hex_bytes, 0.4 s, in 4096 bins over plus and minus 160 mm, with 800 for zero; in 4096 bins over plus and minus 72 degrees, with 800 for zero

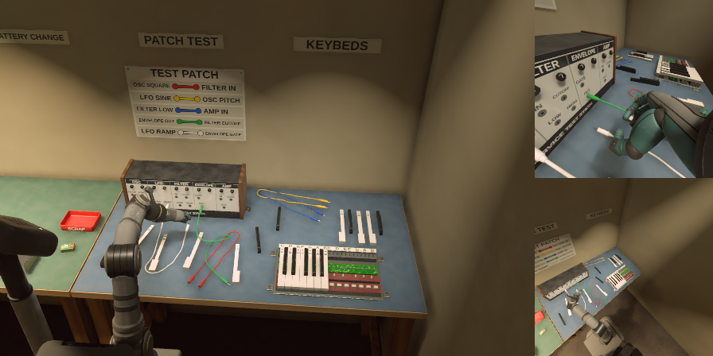R -320 1160 1368, -3 80 60, 99 9 -7, 10, tips 14 23 90, 15 56 92, 6 36 61. Base. Camera 1244, 0 58 81, 100 0 0

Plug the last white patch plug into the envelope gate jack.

75682B9C47CE81B7C8DF6800800800800800800800800800800800800
